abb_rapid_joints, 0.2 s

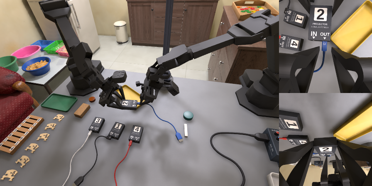R joints 45 -3 131 42 38 -81, 247 -160 77, -5 54 -84, -100 -9 0, 44. L joints 73 30 77 2 49 168, 224 -76 79, 10 -38 -92, -99 -12 -5, 26. Camera 673 42 563, -71 -20 -68, -21 97 -7
T_ROB_R: MoveAbsJ [45.5,-3.3,130.8,42.4,37.7,-80.6], vmax, fine, tool0;
T_ROB_R: g_MoveTo 44.2;
T_ROB_L: MoveAbsJ [72.9,30.4,77.1,1.6,49.1,168.3], vmax, fine, tool0;
T_ROB_L: g_MoveTo 25.6;

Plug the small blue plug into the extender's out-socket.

T_ROB_R: g_MoveTo 39.9;
T_ROB_L: MoveAbsJ [72.9,29.5,77.7,1.6,49.5,168.2], vmax, fine, tool0;
